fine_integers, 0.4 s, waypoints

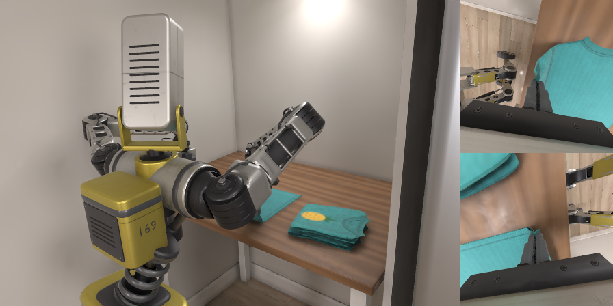R 413 0 847, -9 0 -100, -100 0 9, 4. L 370 316 903, -9 0 -100, 100 1 -9, 3. Base. Camera -463 -694 1424, 70 64 -31, 66 -75 -6
41332,-20,84731,21741,-21762,-1011,353,37046,31588,90342,-21677,-21814,1027,327,0,0,0

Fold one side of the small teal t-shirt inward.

42694,92,85118,21271,-21293,-1861,59,41061,31627,91752,-21208,-21300,1863,0,-1,0,0
